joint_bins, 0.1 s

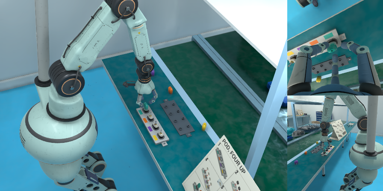R joints -5 28 133 9 9 -40, 337 40 69, 4 4 -100, 81 59 5, 37, tips 0 -27 147, 23 13 146, -23 14 147. Torso joints 274. Base. Camera -189 -1161 1348, 29 67 -69, 92 -39 1

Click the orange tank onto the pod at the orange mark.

128 125 128 125 131 132 67 128 128 128 128 128 128 128 128 128 128 128 128 128
